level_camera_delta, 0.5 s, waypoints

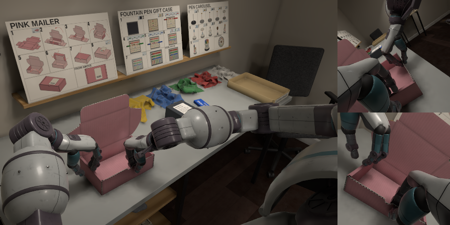R -55 710 747, -1 100 2, -67 -2 74, 0, tips 20 47 152, 28 63 154, 7 64 155. L -214 676 688, 9 99 9, -72 13 -68, 22, tips 22 -36 153, 30 -77 153, 6 -79 154. Base. Camera 763, 5 52 85, 100 -10 0

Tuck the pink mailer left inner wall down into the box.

R499508500499500499501t504529488i501479491m500489495 L493457501496484489510t500502500i500492501m500495501 B500500500
